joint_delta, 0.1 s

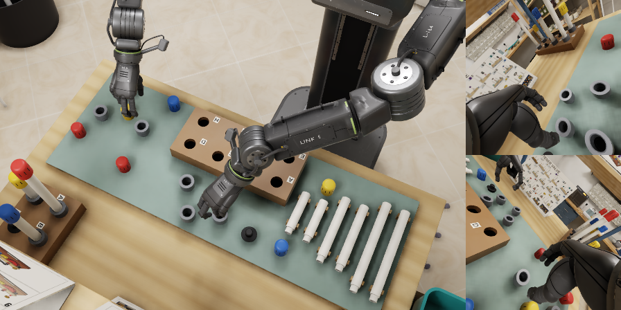R joints -51 106 31 104 84 -32 18, 513 -387 132, -1 1 -100, 97 23 -1, 48, tips 13 9 104, 20 70 105, 5 69 105, -8 34 56, -18 32 50. L joints 90 -2 -111 53 79 -42 40, 654 -87 111, 0 0 -100, -90 44 0, 48, tips 13 -9 104, 20 -70 105, 5 -70 105, -8 -33 55, -18 -32 50. Torso joints 740. Base. Camera 996 155 1155, -40 -23 -89, -45 89 -3

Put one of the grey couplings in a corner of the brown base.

R453576455447545608478501t500500500i500500500m500500500r500500500l501500500 L456497544468469503453501t500500500i500500500m500500500r500500501l499500500 B500500500
